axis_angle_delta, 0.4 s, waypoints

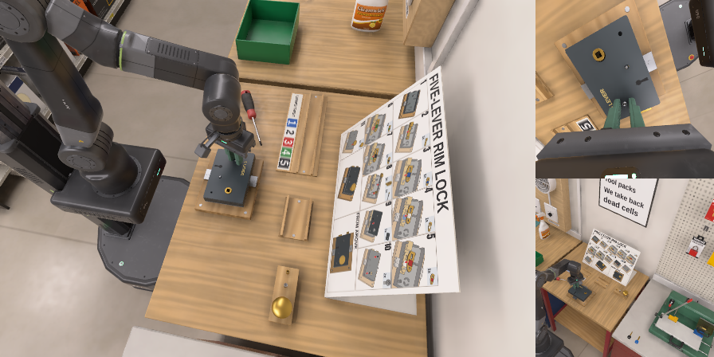R 489 19 957, 0 0 -100, -94 35 0, 14. Base. Camera 681 -398 1672, -12 46 -88, 98 18 -4

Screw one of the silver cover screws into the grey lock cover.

position: 0.0 0.0 0.0; rotation: 0.00 0.00 1.00 55.8
base: 0.0 0.0 0.0
